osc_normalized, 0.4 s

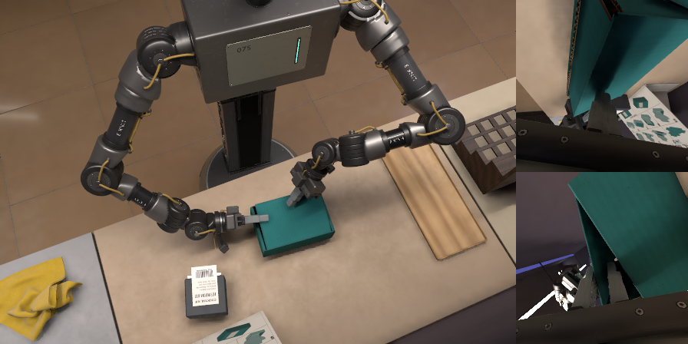R 418 -88 960, 17 98 -7, -36 0 -93, 17. L 403 3 993, 30 -56 -77, 95 14 28, 0. Base. Camera 793 -231 2251, -38 12 -92, 29 96 1

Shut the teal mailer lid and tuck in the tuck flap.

[0.000, -0.357, 0.004, 0.000, 0.000, 0.000, 0.70, -0.004, 0.000, -0.009, 0.000, 0.000, 0.000, 0.99, 0.000, 0.000, 0.000]
